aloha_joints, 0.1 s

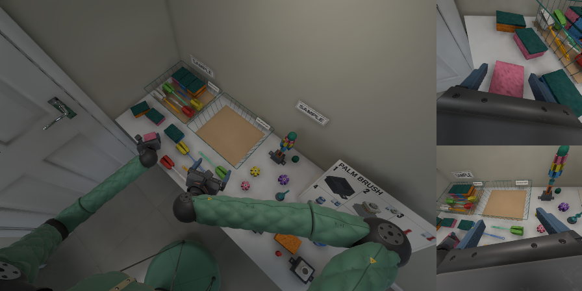R joints 79 32 -102 139 15 -102 -76, 596 -8 311, 84 2 -55, 2 -100 0, 110. L joints -2 33 -17 113 -23 -79 -108, 671 444 44, 60 58 -55, 70 -72 0, 88. Torso joints 791. Base. Camera 399 -142 1040, 36 20 -91, 43 -90 -3
[-0.042, 0.577, -0.300, 1.981, -0.400, -1.380, -1.879, 0.80, 1.379, 0.552, -1.785, 2.418, 0.265, -1.779, -1.333, 1.00, 0.791, 0.000, 0.000, 0.000]

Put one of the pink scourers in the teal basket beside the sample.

[-0.037, 0.578, -0.300, 1.958, -0.397, -1.359, -1.873, 0.80, 1.379, 0.553, -1.786, 2.419, 0.264, -1.779, -1.332, 1.00, 0.791, 0.000, 0.000, 0.000]
